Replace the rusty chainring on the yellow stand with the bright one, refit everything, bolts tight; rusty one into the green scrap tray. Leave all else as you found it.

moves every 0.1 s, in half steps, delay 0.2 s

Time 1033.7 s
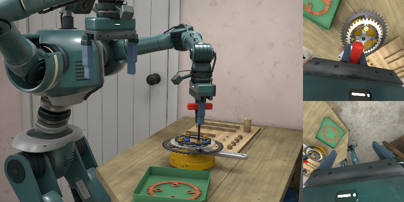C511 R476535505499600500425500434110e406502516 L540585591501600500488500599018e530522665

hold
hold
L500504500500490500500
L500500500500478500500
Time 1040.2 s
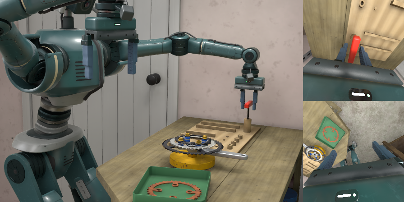C511 R476535505499600500425500434110e406502516 L600593691501600502410500543036e530532716

L461452519500500500540
L441466531500500500540e461482569
L427476537500500502540
L429482535500500502540
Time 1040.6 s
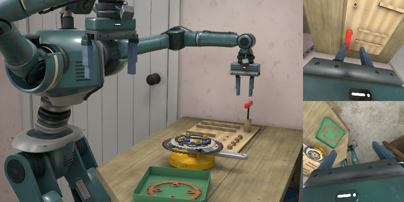C511 R476535505499600500425500434110e406502516 L592580695502600501410501543049e524526727

L442484529500500500532
L459490519
L474494511
L489498505
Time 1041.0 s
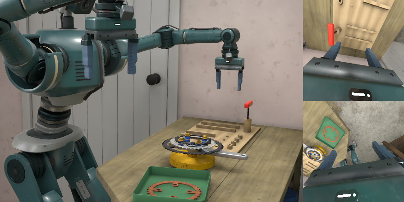C511 R476535505499600500425500434110e406502516 L580576701502600501410501543080e516527738

hold
hold
hold
hold
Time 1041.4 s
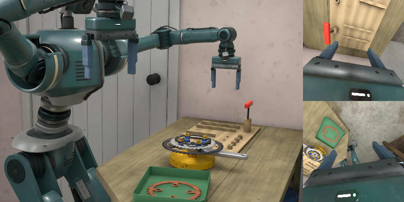C511 R476535505499600500425500434110e406502516 L578576702501600501410501543090e514527740

hold
hold
hold
hold
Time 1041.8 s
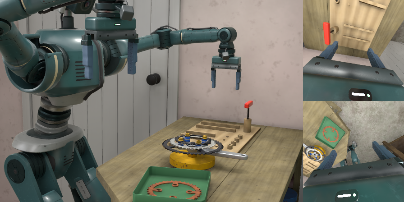C511 R476535505499600500425500434110e406502516 L578576702501600501410500543090e514527740

hold
hold
hold
hold
